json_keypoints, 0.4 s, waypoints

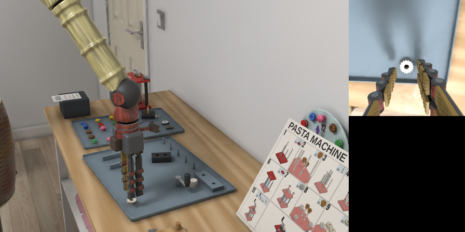R 373 -522 57, 0 -1 -100, -5 -100 1, 37. Base. Camera -209 -1566 745, 54 76 -37, 81 -58 -1
{"arm": {"points": [372.1, -521.6, 177.1, 373.9, -494.0, 57.0, 371.2, -550.5, 57.3]}, "base": [0.0, 0.0, 0.000]}

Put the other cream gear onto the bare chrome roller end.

{"arm": {"points": [371.4, -521.4, 164.1, 369.4, -493.8, 44.0, 375.6, -550.0, 44.3]}, "base": [0.1, 0.0, 0.000]}
